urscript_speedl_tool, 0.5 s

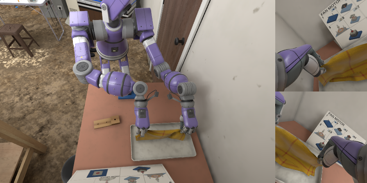R 68 659 247, 2 97 -23, 7 -23 -97, 2, tips 14 36 123, 18 49 125, 4 56 123, -12 47 122. L 274 660 252, 4 97 -23, -15 24 96, 1, tips 17 -31 124, 23 -46 124, 5 -48 125, -13 -47 122. Base. Camera 1564, 5 80 60, 100 -6 0

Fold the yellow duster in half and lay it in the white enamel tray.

speedl(in_tool([-0.006, -0.035, -0.012, 0.01, 0.00, 0.00]), a=5) # right
rq_move(255) # right
set_thumb([0.000, 0.000, 0.000]) # right
set_index([0.000, 0.000, 0.000]) # right
set_middle([0.000, 0.000, 0.000]) # right
set_ring([0.000, 0.000, 0.000]) # right
speedl(in_tool([0.002, 0.043, -0.011, -0.01, 0.00, 0.00]), a=5) # left
rq_move(255) # left
set_thumb([0.000, 0.000, 0.000]) # left
set_index([0.000, 0.000, 0.000]) # left
set_middle([0.000, 0.000, 0.000]) # left
set_ring([0.000, 0.000, 0.000]) # left
set_base([0.000, 0.000, 0.000])
